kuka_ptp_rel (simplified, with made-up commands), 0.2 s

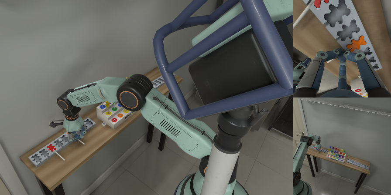R joints -15 52 66 -2 56 80, 603 162 25, -1 0 -100, 43 -90 0, 1, tips 0 -7 146, -7 -1 134, -8 7 146. Torso joints 291. Base. Camera -62 537 908, 44 -63 -64, -77 -63 9

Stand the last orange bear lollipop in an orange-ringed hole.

PTP_REL {A1 0.08, A2 -2.51, A3 1.53, A4 -0.13, A5 0.03, A6 -0.04}
GRIP(0.0)
